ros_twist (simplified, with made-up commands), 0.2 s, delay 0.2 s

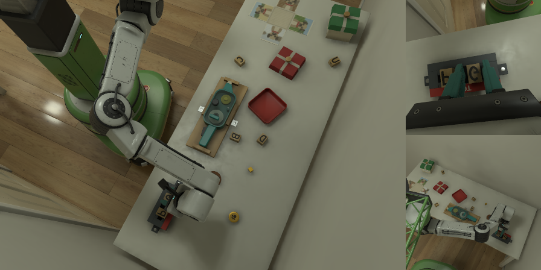R 490 -511 47, -56 13 -82, 23 97 0, 35. Base. Camera 725 -641 1165, -14 31 -94, 97 22 -7

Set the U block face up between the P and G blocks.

twist: {linear: {x: 0.117, y: 0.154, z: 0.047}, angular: {x: 0.02, y: 0.00, z: 0.45}}
gripper: {position: 0.035}
cmd_vel: {linear: {x: 0.000, y: 0.000}, angular: {z: 0.00}}
